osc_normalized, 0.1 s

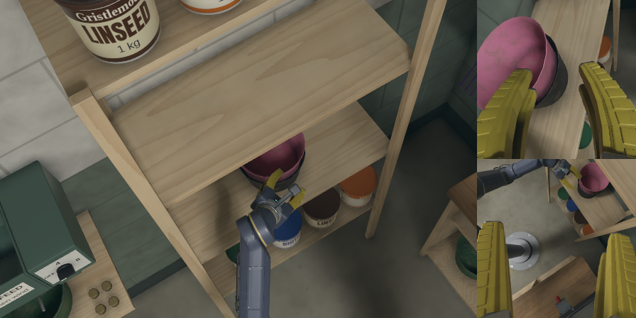R 432 98 1541, -5 61 -79, 100 6 -3, 110. L 518 531 975, 79 -17 -58, -44 -83 -35, 56. Camera -75 380 2356, 42 19 -89, 20 -97 -12

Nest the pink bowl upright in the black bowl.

[0.000, 0.001, 0.000, 0.000, 0.000, 0.000, -1.00, -0.110, -0.078, -0.059, 0.000, 0.000, 0.000, -0.01]
